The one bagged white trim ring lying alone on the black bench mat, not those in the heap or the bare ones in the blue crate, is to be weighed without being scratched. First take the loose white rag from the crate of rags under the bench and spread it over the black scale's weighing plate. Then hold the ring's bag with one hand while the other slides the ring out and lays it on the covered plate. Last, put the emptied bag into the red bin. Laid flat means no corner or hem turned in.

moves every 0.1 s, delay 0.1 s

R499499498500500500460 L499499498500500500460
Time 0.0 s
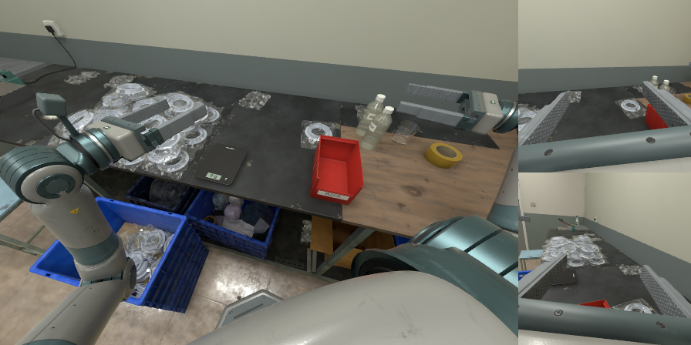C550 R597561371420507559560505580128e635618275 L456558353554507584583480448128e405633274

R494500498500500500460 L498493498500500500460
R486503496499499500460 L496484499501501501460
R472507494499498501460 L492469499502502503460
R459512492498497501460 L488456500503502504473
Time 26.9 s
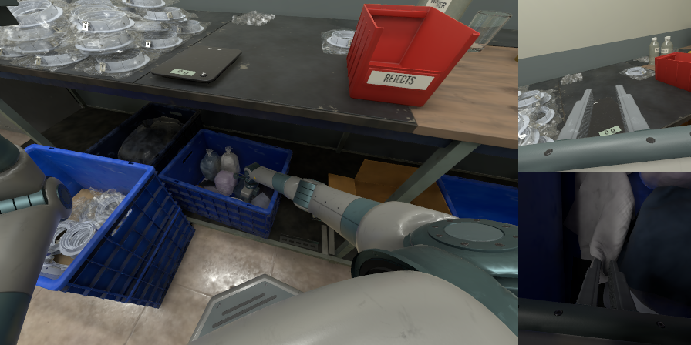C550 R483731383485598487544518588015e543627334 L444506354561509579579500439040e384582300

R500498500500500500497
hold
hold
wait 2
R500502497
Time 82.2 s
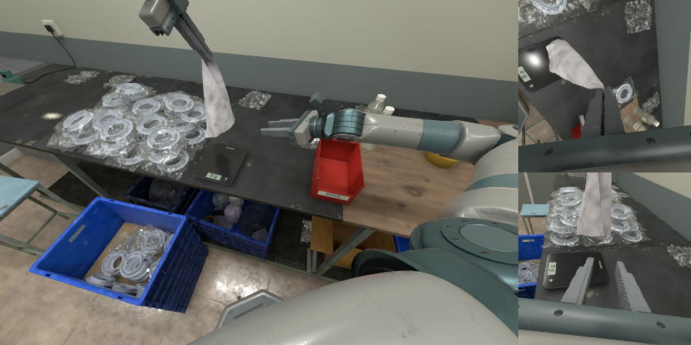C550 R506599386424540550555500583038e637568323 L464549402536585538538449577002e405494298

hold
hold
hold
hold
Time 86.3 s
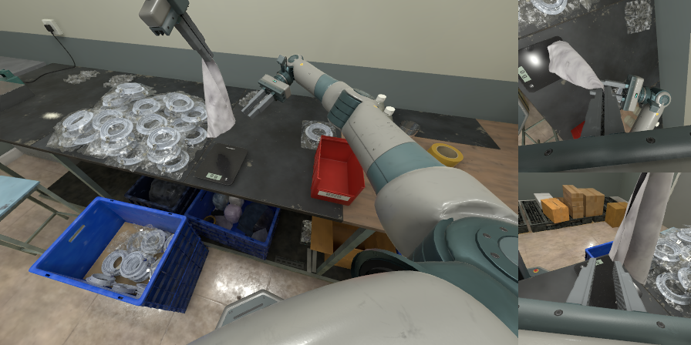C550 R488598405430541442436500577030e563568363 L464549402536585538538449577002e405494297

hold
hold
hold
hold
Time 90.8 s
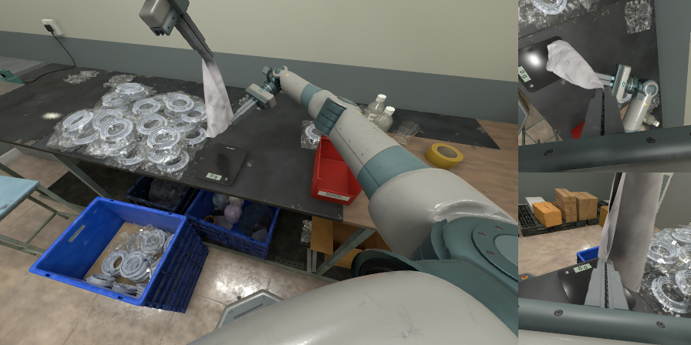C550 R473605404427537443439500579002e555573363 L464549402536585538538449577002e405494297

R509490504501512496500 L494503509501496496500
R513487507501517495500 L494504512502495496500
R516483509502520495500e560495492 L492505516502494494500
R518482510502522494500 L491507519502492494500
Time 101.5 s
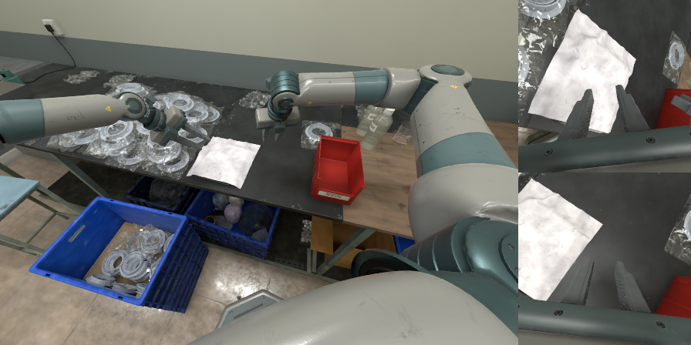C550 R516615395495592540599501511037e604551353 L450618390553576536571436530040e373539296

R553495541499522500500e515496491 L527488513500485493500
R553495541500522500500 L526488513500485493500
R553495541499522500500 L524489512500487493500
R554495541499522499500 L519491509500489495500
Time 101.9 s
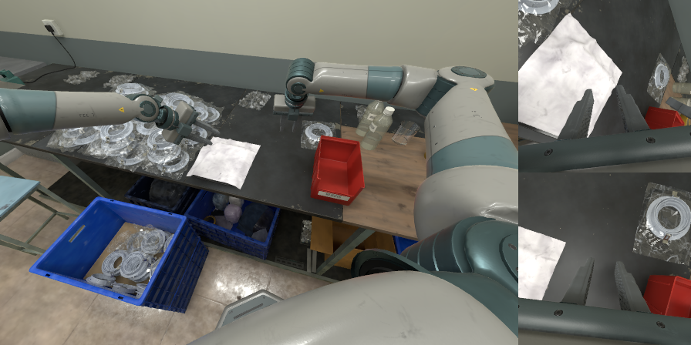C550 R534615409505592538599501485037e610550350 L459615395552572546559431541040e380531300

R555498539499521499500 L512493506500492496500
R555503536499521499500
R556509533500519500500e504504498 L502498499
R556515529500518500500e505504497
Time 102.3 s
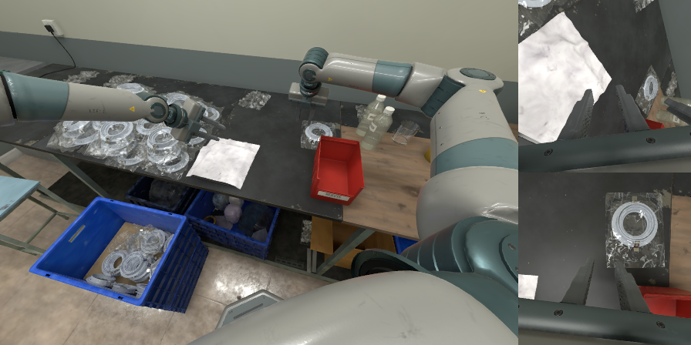C550 R552615423514593534592500461037e611551349 L463613398551570550552429546040e384527301

R556522524499516500500
R556528519499515500500
R554531515499513500500
R550531512500511500500
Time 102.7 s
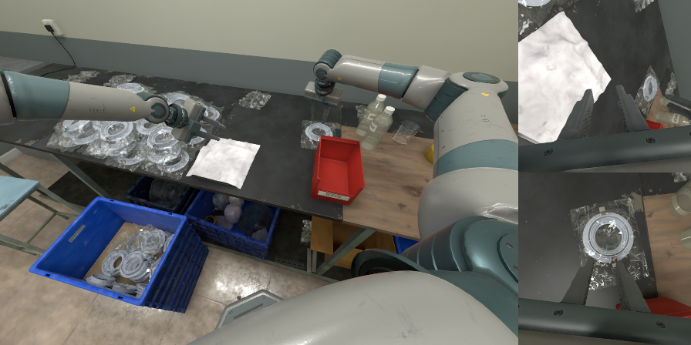C550 R571623431520594529583500445037e614554347 L463613397551570550552429546040e384527301

R542526510500509500500
R531520507500507500500
R519511504500505500500
R509505501
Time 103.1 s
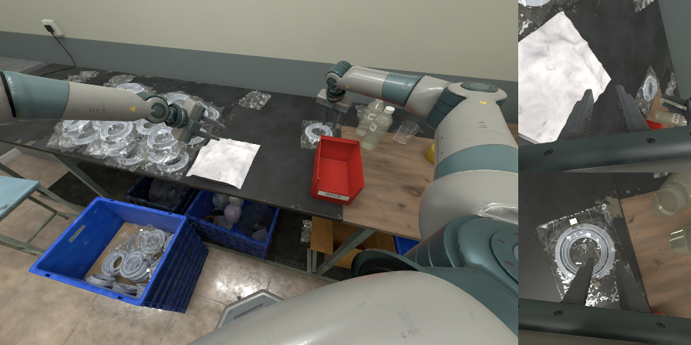C550 R585632435522594526577500436037e615557345 L463613397551570550552429546040e384527301

hold
hold
hold
hold
hold
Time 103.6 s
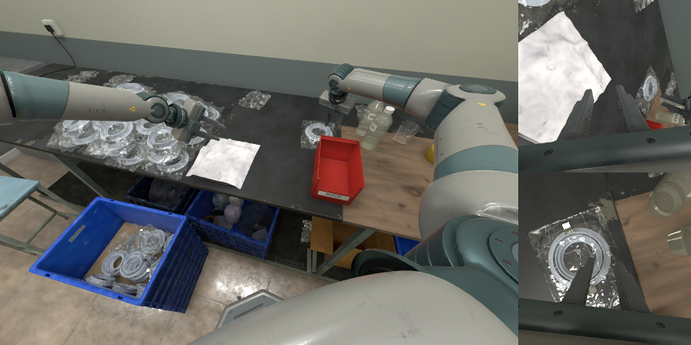C550 R586633435522594526576500435037e616557345 L463613397551570550552429546040e384527301

R499498500
hold
R499498500
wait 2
R501507500
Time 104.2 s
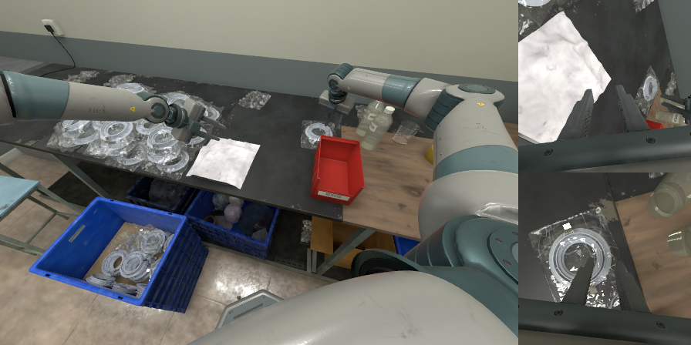C550 R586633436522594526576500435037e615557346 L463613397551570550552429546040e384527301

R502517501
R502524502
R501526501501500501500
R501524500
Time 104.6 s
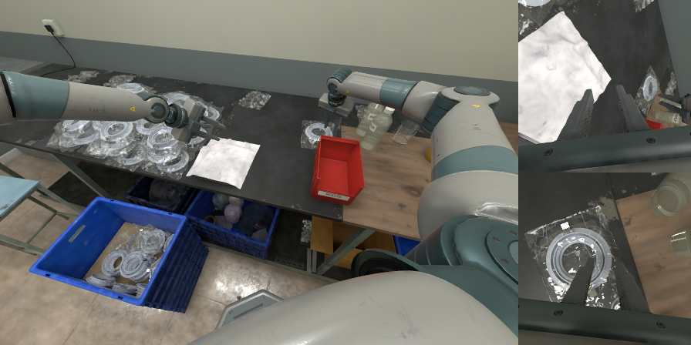C550 R587638437522594526576499435037e614560346 L463613397551570550552429546040e384527301

R500521499
R500513498
hold
R499501499500500500497
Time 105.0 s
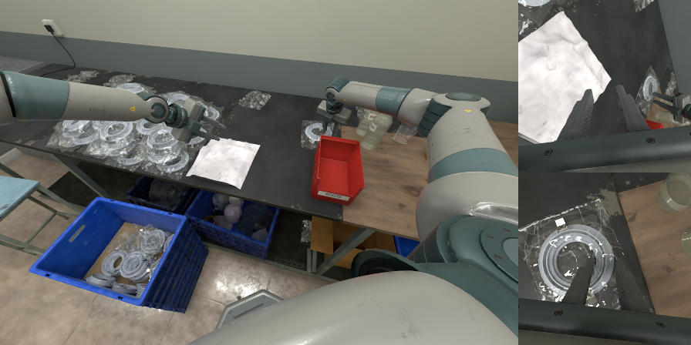C550 R587645437522594526576501435037e614563346 L463613397551570550552429546040e384527301

R499499499
R499499499500500500494
hold
R500498498500500499494
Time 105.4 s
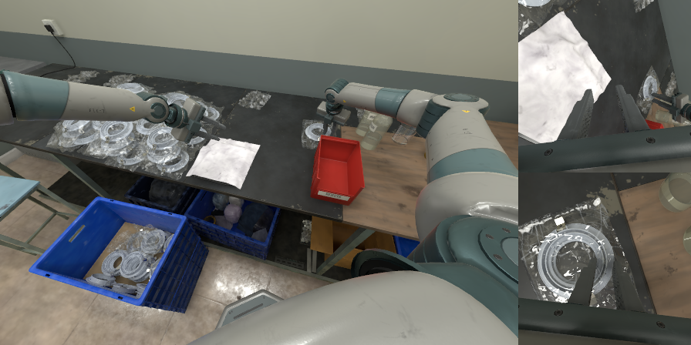C550 R587646437522594526576501435028e614563346 L463613397551570550552429546040e384527301

hold
R500498498500500500494
hold
R500499499500500500494
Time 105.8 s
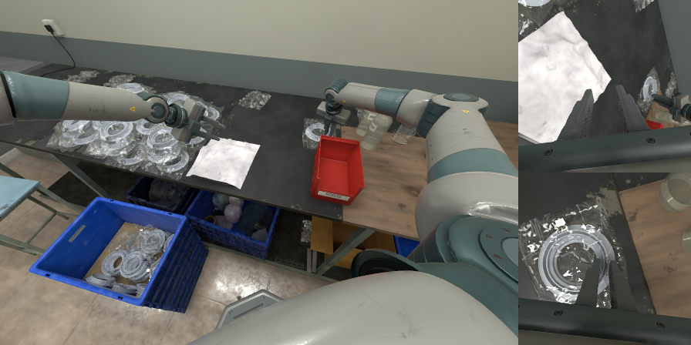C550 R587646437522594526576500435016e614563346 L463613397551570550552429546040e384527301

hold
R500501498500500499497
hold
R499503498500499500497
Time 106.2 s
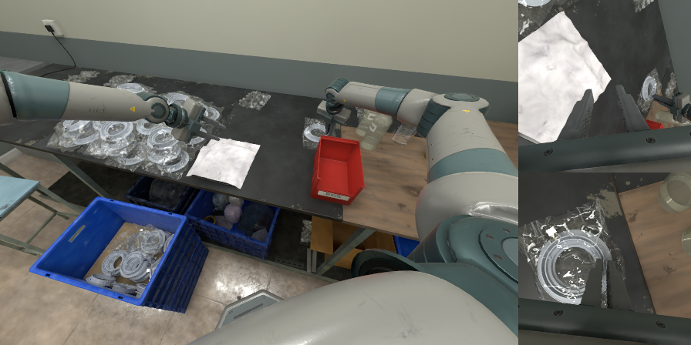C550 R587645437522594527576501435008e614563347 L463613398551570550552428546040e384527302

hold
hold
hold
R499503498499500500497
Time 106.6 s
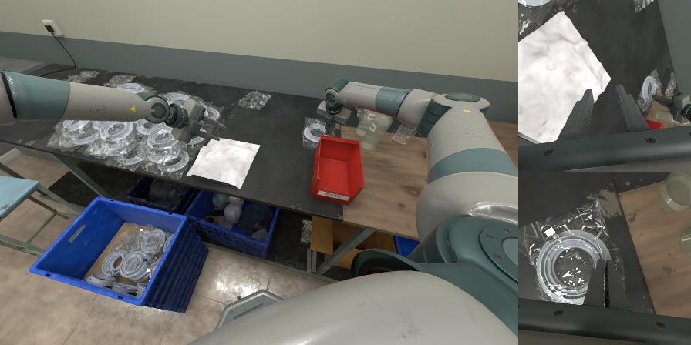C550 R587645437522594527576501435004e614563346 L463613398551570550552429546040e384527302

hold
hold
R499503498499500500504
hold
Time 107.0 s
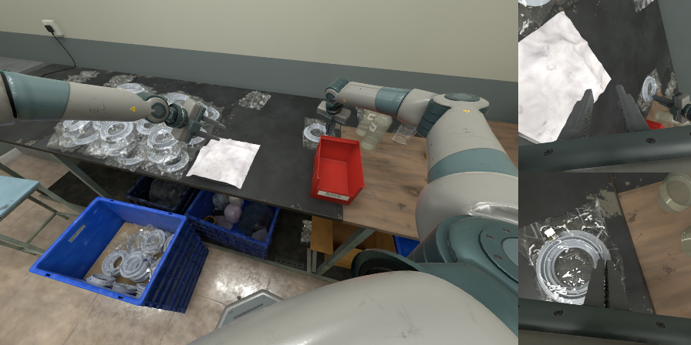C550 R587645437522594527576500435003e614562347 L463613398551570550552429546040e384527302

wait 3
R498499499499498501500
R496497500499496501500
R492496502499492501500
R488496504500489500500
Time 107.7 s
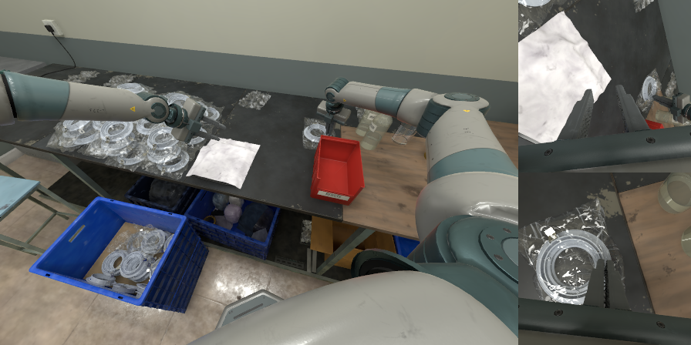C550 R587644437521594526577500437003e614562346 L463613398551570550552429546040e384527301

R484496506500485500500e492498506
R482497507500483500500
R482498507500482500500
R482498508501481500500
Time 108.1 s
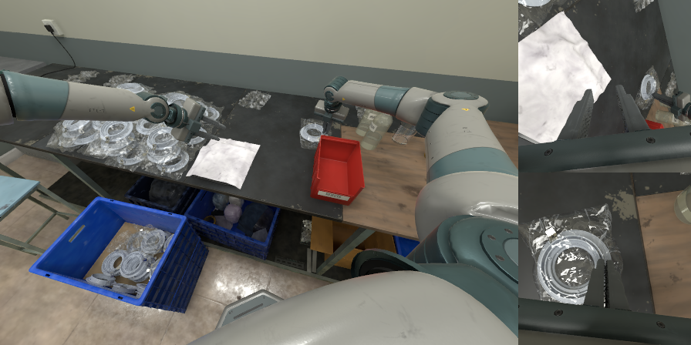C550 R582644440517594529587500451003e612562347 L463613397551570550552429546040e384527301

R483498508501481500500
R482498508500481500500
R482498507500482500500
R481498507500482500500
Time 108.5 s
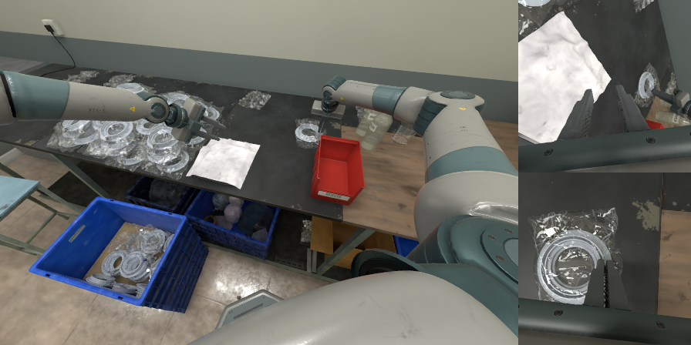C550 R576644443510594532596500471003e611562348 L463613397551570550552429546040e384527301

R482498506500482500500
R482498505500481501500
R482498504501481501500
R482498503501481500500
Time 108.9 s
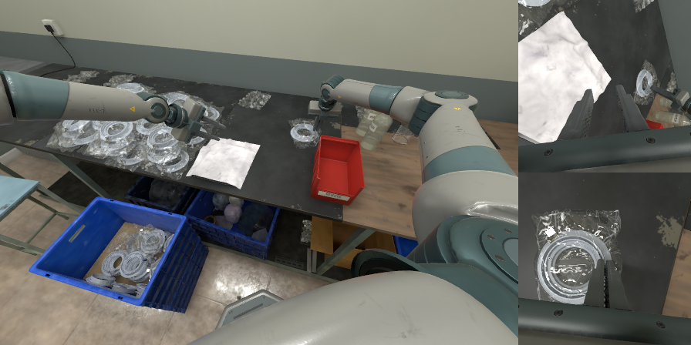C550 R570644445502594533600500492003e609563349 L463613397551570550552429546040e384527301

R482498502501481500500
R483498501500482500500
R483499500500482500500
R483499499500482500500
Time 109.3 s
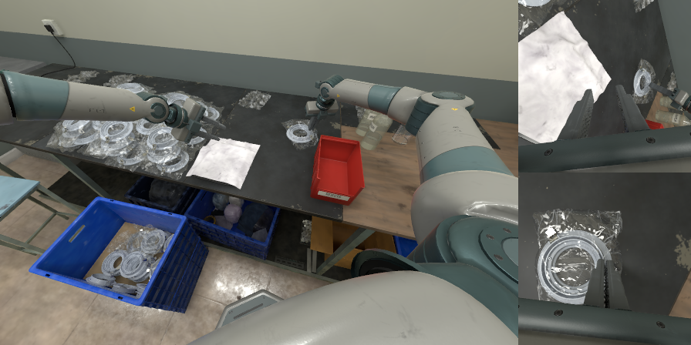C550 R565644446495594534599501513003e608563350 L463613397551570550552429546040e384527301

R483499497500481500500
R483498497500481500500
R483497496500481500500
R483497497500481500500
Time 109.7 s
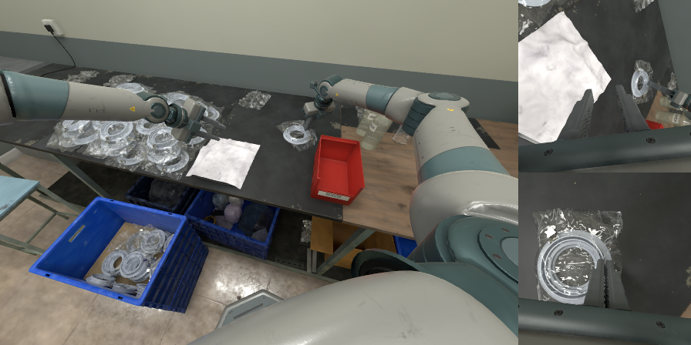C550 R559644446488594532594501534003e607564350 L463613397551570550552429546040e384527301

R483498496500481500500
R483498496501482500500
R483498496501482500500
R484498496500483500500
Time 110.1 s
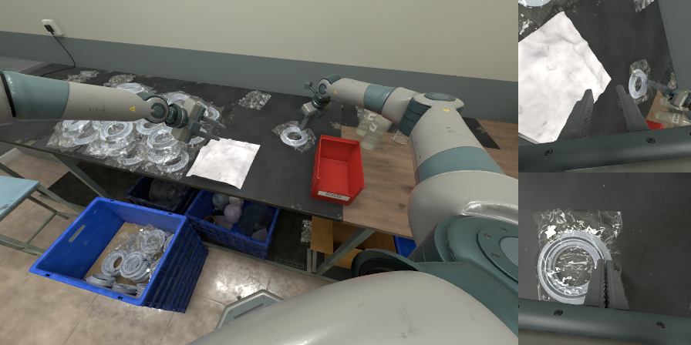C550 R554644446481594529584500554003e605565351 L463613397551570550552429546040e384527301

R487499497500485500500
R490499497500489500500
hold
R497498497500497500500
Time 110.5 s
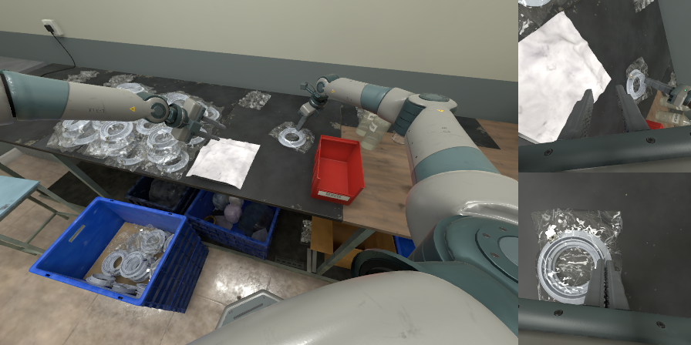C550 R550644445477594525574501567003e603566352 L463613397551570550552429546040e384527301

hold
R499498498
hold
hold
R498498499500498500500 L506502501501500500490
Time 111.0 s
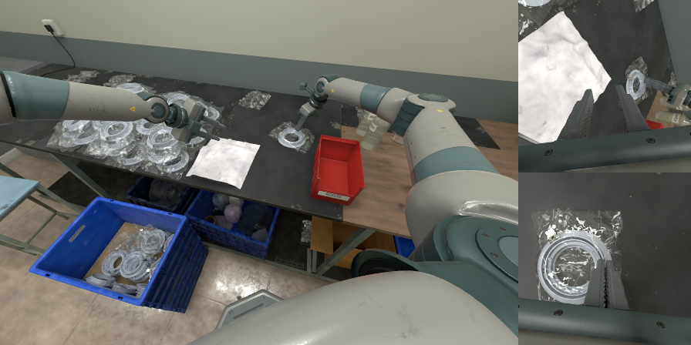C550 R549644445476594525573501568003e603566352 L463613397551570550552429546040e384527301

R497498499500495500500 L513506505501501499500
R495498499500492500500 L524513511
R495499500500491500500 L533518516501502498500
R494498500500490500500 L541523519502502497500
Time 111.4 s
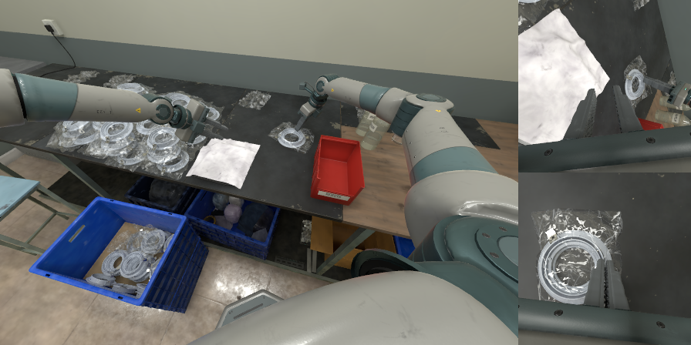C550 R548644445475594523569501572003e601566353 L468615400552569550552428545030e389531305

R494498500500490500500 L546525522
R494498500501489500500 L548527523502501497500
R494498499501489500500 L549527523502501497500
R494498499501489500500 L549527523503502496500
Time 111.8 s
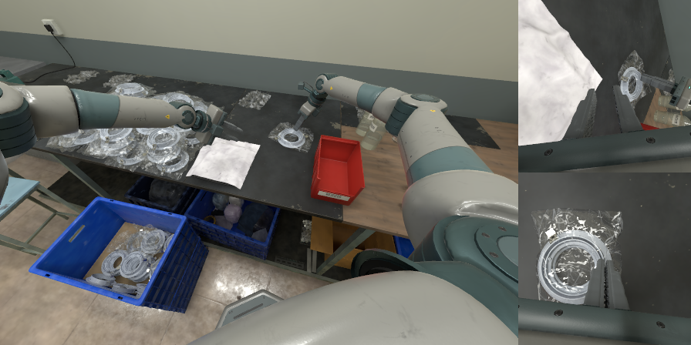C550 R546644446472594520560501580003e598567354 L483624408555567550551426543030e401544313

R494498499500490500500 L548526522503502496500
R494498500500490500500 L545525521
R494498499500490499500 L540522518502501497500
R495498499500491499500 L532517514
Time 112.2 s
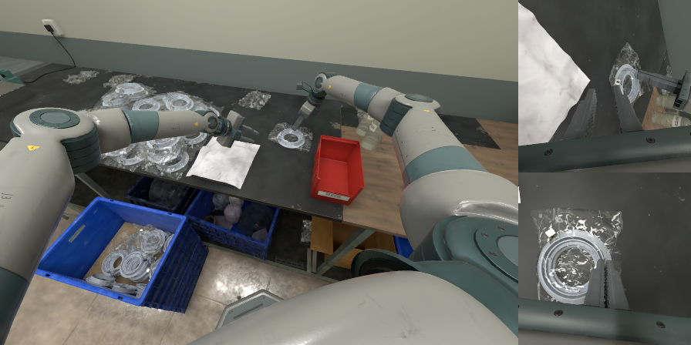C550 R545644446470594517550501587003e595568355 L499634416559564550549423540030e415560317

R496498499500492499500 L522512509
R497497499500495500500 L512506505502500499500
hold
hold
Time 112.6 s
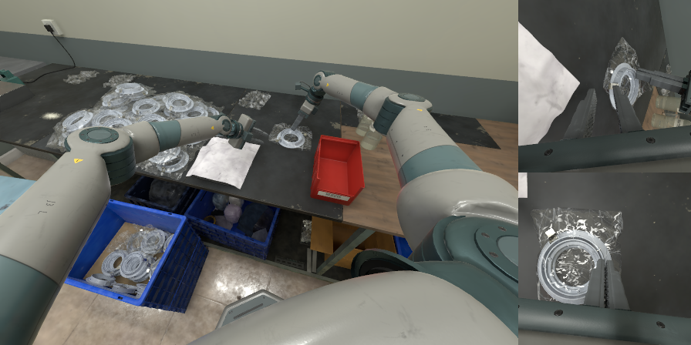C550 R543644446469594514543501590003e592568356 L507638419561562550548421539030e421567318

hold
L499498498500500500500
hold
hold
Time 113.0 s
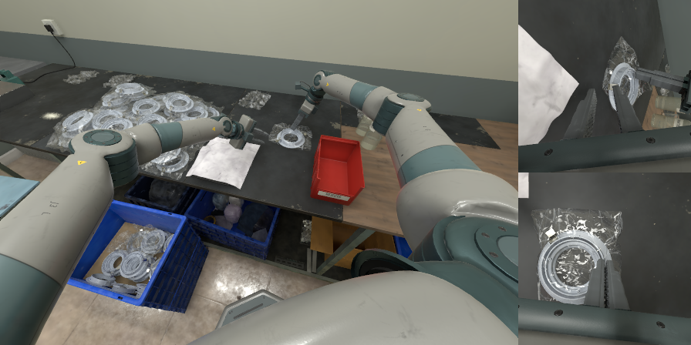C550 R543644446469594514543501591003e592568356 L507638420561562550548421539030e421568318

hold
L504502500
L508507502
L513511504
R500499498 L515512507
